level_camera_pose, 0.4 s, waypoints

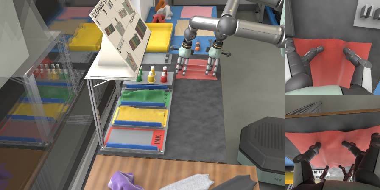R 354 1079 1778, -24 97 4, -14 0 -99, 56, tips 0 -40 145, 23 98 133, 0 33 146, -23 98 133. L 174 1079 1807, -24 97 4, 13 -1 99, 52, tips 0 39 144, 23 -98 133, 0 -31 145, -23 -98 134. Base. Camera 1097, -4 58 81, 100 7 0
R588770694476597504486500401056t500500500i500500500m500500500r500500500 L543770702476597504513499599052t500500500i500500500m500500500r500500500 B500500500

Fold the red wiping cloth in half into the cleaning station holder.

R588771693477597504486501401031t500513499i500490507m500488499r500490507 L543771700476597504513499599027t500487499i500510507m500512499r500508507
